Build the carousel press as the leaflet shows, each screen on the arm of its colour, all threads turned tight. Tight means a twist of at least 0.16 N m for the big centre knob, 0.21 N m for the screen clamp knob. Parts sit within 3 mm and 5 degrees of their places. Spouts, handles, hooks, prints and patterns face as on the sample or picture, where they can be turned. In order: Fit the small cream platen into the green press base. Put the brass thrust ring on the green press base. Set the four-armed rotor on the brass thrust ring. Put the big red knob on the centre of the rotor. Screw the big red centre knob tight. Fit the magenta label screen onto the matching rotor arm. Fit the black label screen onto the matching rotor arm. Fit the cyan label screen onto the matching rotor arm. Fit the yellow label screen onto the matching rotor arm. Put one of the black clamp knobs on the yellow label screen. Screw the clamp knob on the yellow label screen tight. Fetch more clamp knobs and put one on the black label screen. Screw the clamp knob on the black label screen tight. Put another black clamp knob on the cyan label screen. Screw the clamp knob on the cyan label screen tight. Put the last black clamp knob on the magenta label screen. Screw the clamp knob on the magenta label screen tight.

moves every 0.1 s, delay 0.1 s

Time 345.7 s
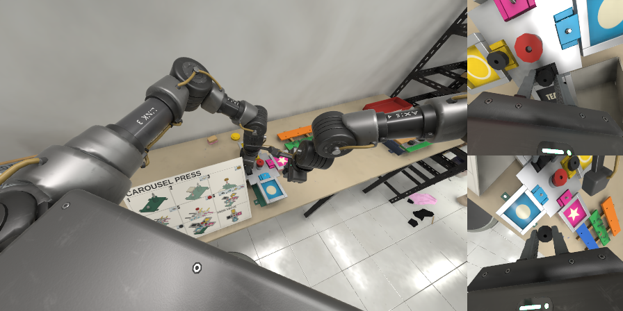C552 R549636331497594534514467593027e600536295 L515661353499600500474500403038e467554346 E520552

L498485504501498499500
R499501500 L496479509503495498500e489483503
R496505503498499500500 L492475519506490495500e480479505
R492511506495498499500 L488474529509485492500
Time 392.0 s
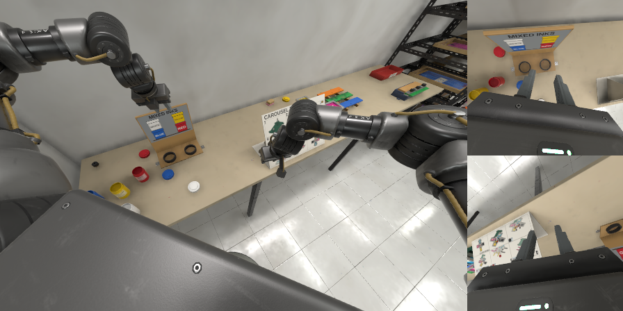C552 R533636347494593535402501479038e592556295 L426598383497589545599497514038e377528324 E520552

B569505575
B568505573
L497501499500499500500 B568506572
B565505568
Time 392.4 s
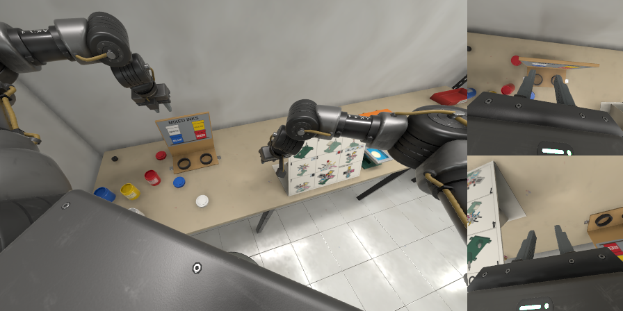C552 R533636347493593535402501479038e591556300 L425599383496589545599497514038e376528324 E520552

L499500499 B559505560
B553504553
B545503544
R500498497 L500498498 B535503532
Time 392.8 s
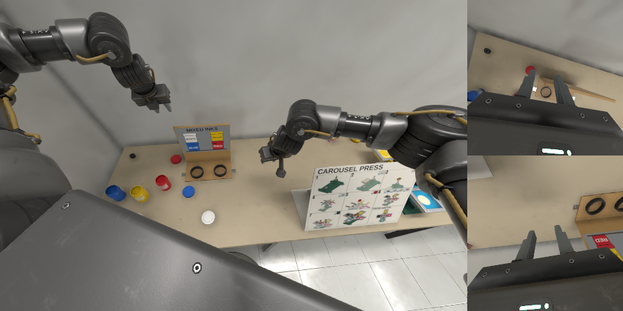C552 R533637346494594535402501479038e591556299 L425599382496589545599497515038e376528323 E520552

L501498497 B525502524
B515502513
R502498497 L502498497500501500500
Re502496500
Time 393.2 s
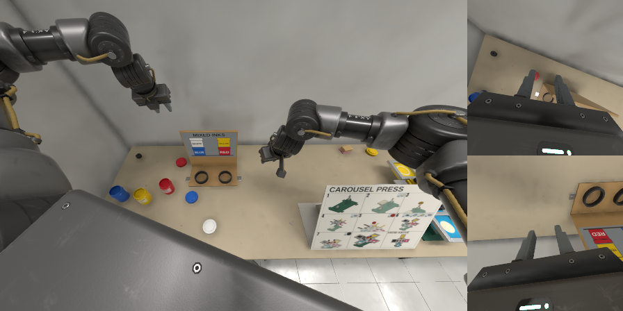C552 R533636346494594535402501479038e592556299 L426599383496589545599497514038e377528323 E520552

hold
hold
hold
hold
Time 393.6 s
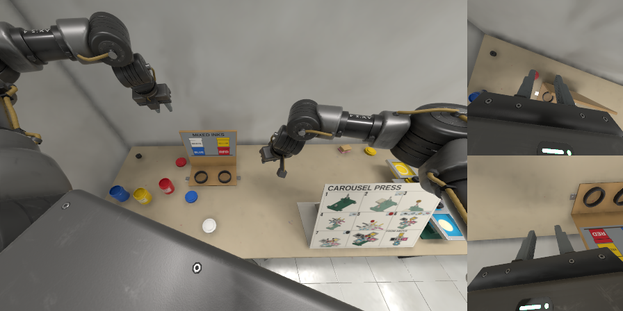C552 R533636347493593535402501479038e592555301 L426599383496589545599497514038e376528325 E520552

hold
R500500499
hold
hold
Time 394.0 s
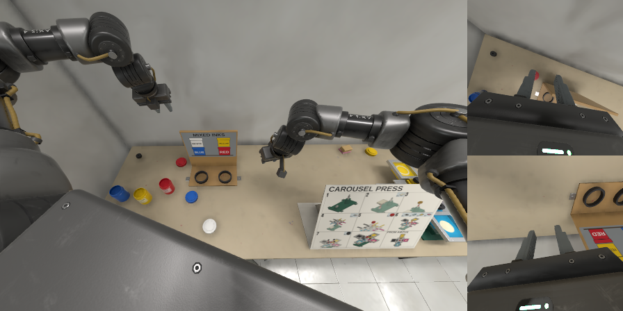C552 R533636346494593535402501479038e591555300 L426599383496589545599497514038e376528325 E520552

L495506501500499500513 B500500500
L489513502499498500500
L480523503498496500500
L473531503498494500500
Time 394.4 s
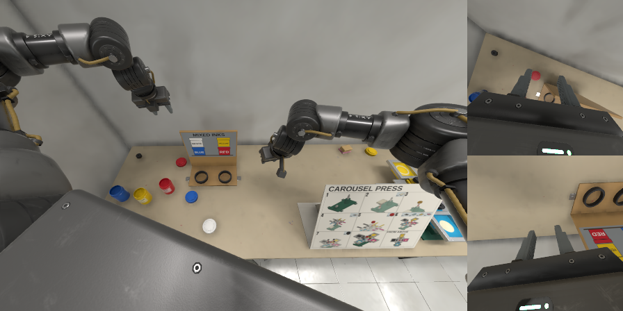C552 R533636346494593535402501479038e592555300 L423602383496590544599497516051e375530324 E520552

L466539503498493499500
L463543504497492499500
L461546505496492499500
L462546505497492499500
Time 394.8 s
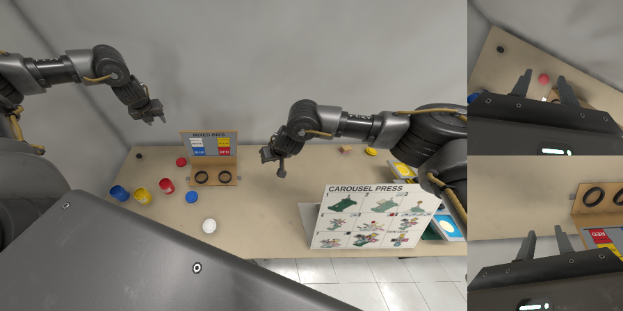C552 R533636346494593535402501479038e592555300 L408621386492592538596497528051e369541321 E520552

L462546505497492499500
L462545504498492499500
L462545504498492500500
L462545505499492500500
